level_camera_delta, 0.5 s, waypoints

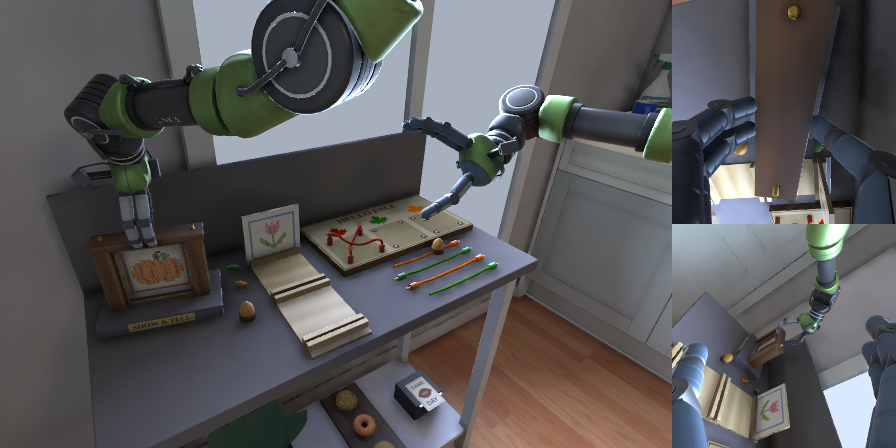R 143 221 595, -93 1 -36, -18 -88 44, 126, tips 0 -75 146, 12 74 147, -12 74 147. L -337 348 598, 0 100 -5, -30 5 95, 41, tips 0 28 145, 12 -30 147, -12 -29 147. Base. Camera 518, 0 48 88, 100 -1 0

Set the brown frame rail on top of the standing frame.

R500500500i500500500m500500500 L500500500500500500511t500507501i500496500m500496500 B500500500
